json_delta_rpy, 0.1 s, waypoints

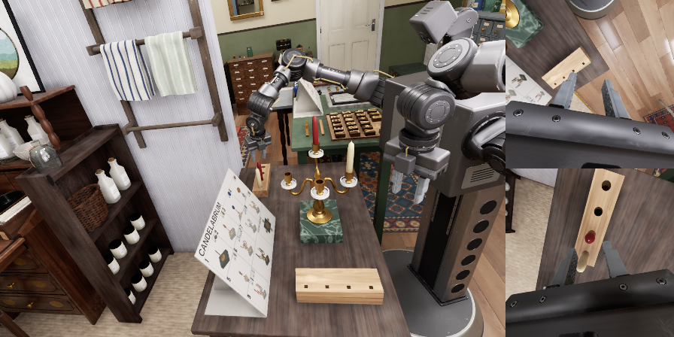R 585 -394 176, 5 -26 -97, -98 -21 0, 41. L 339 259 361, -1 -3 -100, -40 92 -2, 41. Base. Camera 718 703 780, -8 -86 -51, -97 18 -15

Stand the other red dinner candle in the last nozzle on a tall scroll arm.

{"right": {"position": {"x": -0.9, "y": -5.1, "z": -20.0}}, "left": {"position": {"x": 0.4, "y": -0.3, "z": 0.0}, "rotation": {"roll": 0.1, "pitch": 0.0, "yaw": 0.5}}}
